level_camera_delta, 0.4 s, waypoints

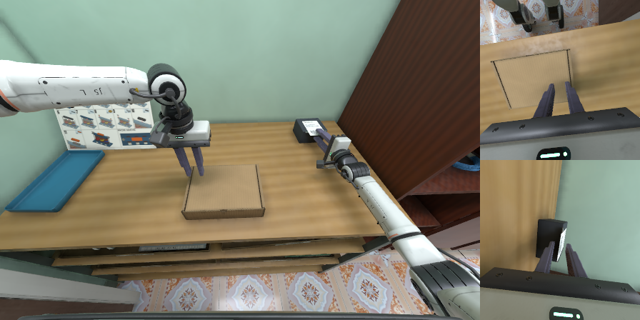R 356 453 578, -7 18 98, -1 -98 18, 30. L -138 384 311, 0 100 0, -100 0 -4, 28. Base. Head 0 47. Camera 531, 0 73 68, 100 0 0

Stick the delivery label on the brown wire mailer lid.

R499501500500500500470 L500499501 B500500500 E500499
